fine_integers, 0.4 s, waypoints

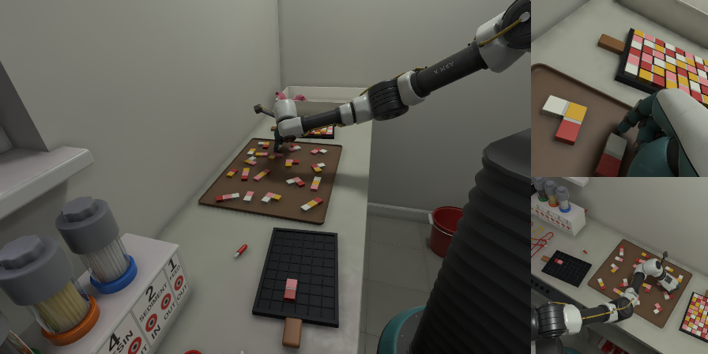R 278 -785 21, 17 -20 -97, -71 -71 2, 38, tips 15 10 125, 15 84 126, 6 44 74, -10 40 66, -21 39 60. Base. Camera 738 133 526, -33 -78 -53, -90 43 -7
27757,-78536,2130,27756,-11459,3574,3846,1484,1020,12460,1457,8377,12569,627,4355,7419,-974,3999,6605,-2107,3870,5982,0,0,0

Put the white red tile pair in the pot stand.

27717,-78535,1889,27739,-11468,3580,3743,1491,1249,12459,1458,8186,12569,629,4371,7361,-978,3997,6593,-2083,3863,5988,-1,-9,1
